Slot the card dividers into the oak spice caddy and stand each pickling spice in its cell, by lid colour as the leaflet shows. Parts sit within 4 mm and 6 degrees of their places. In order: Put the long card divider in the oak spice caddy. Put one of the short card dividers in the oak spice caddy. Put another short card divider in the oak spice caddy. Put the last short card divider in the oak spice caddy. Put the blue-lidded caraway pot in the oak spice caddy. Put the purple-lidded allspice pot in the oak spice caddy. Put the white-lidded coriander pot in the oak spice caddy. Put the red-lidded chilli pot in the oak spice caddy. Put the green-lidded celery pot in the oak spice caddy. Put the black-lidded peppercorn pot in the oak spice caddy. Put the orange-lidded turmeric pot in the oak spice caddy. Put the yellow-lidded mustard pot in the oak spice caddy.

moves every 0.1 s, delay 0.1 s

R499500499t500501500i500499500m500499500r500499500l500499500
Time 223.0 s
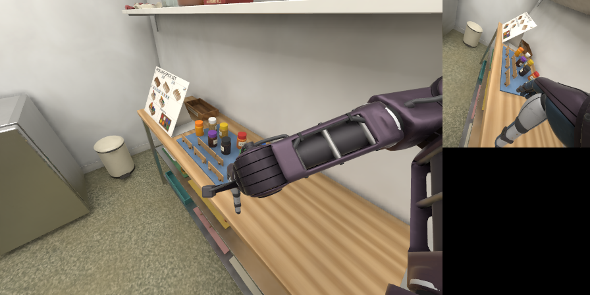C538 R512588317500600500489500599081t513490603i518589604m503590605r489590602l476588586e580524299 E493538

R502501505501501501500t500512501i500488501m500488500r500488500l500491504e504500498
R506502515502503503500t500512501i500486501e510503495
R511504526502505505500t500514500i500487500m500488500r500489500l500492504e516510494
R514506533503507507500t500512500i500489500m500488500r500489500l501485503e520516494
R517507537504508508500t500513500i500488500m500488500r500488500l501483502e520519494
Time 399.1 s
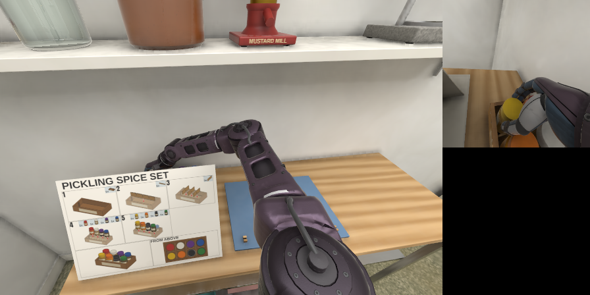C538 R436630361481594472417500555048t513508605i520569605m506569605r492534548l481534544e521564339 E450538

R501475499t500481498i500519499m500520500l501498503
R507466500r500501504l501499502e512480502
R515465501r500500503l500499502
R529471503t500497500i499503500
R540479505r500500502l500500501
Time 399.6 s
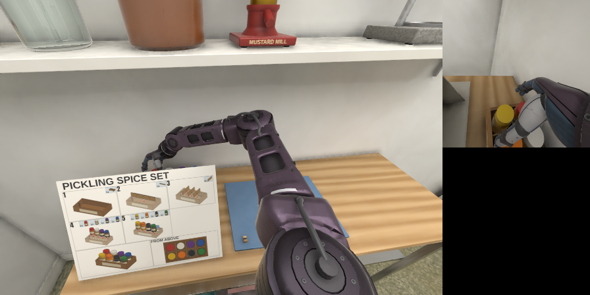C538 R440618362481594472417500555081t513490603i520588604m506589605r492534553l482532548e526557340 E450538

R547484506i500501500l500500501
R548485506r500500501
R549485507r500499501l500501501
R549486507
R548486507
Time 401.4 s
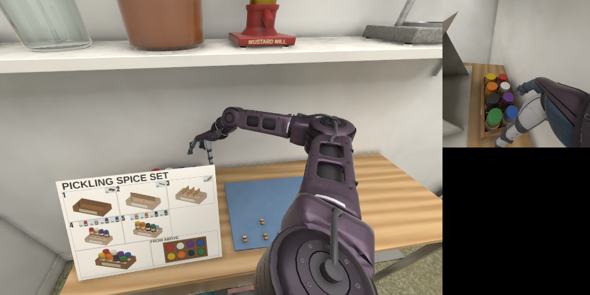C538 R484604369481594472417500555081t513490603i520589604m506589605r492534556l482533550e564556329 E450538

done
